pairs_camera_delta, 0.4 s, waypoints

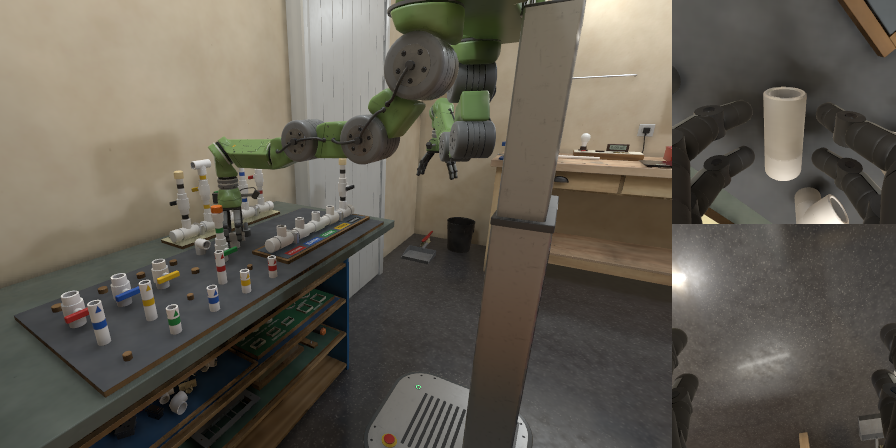R 419 -208 1426, 2 95 32, -74 -20 64, 126, tips 18 -74 147, 18 74 147, -18 74 147, -18 -74 147. L -321 32 1077, 2 95 31, 21 30 -93, 43, tips 18 29 147, 18 -30 147, -18 -29 147, -18 29 147. Base. Camera 417, -2 -95 -31

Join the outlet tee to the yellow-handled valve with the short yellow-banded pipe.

R: position x=+0 y=+0 z=+0 middle middle_x=+0 middle_y=+0 middle_z=+0 | L: position x=+0 y=+0 z=+2 grip=+1 thumb thumb_x=+0 thumb_y=+0 thumb_z=+0 index index_x=+0 index_y=+0 index_z=+0 middle middle_x=+0 middle_y=+0 middle_z=+0 ring ring_x=+0 ring_y=+1 ring_z=+0 | base forward=+0 left=+0 turn_left=+0.0
